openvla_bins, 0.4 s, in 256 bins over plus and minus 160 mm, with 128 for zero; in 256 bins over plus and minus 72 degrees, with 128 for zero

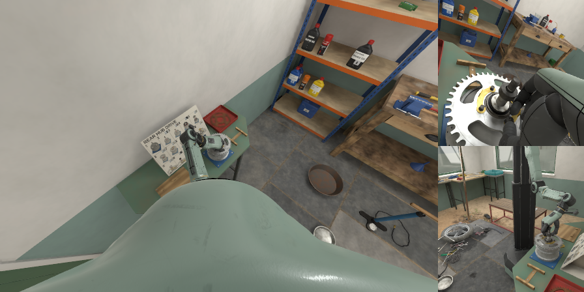R -25 9 998, 6 40 91, 98 -18 2, 5, tips 23 39 129, 24 74 131, 8 52 89, -13 49 79. Base. Head -3 58. Camera 992, 0 -53 -85

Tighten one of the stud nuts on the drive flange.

128 128 128 128 122 118 12 128 128 128 128 128 128 128 128 128 128 128 129 128 128 128 128 128
